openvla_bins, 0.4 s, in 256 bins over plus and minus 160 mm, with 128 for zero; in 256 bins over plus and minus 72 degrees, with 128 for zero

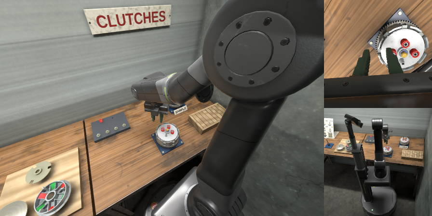R -24 60 631, 0 70 71, 98 15 -15, 30. Base. Head 50 45. Camera 1476, 0 -71 -71

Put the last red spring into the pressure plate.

43 125 152 128 121 121 70 128 128 128 128 128
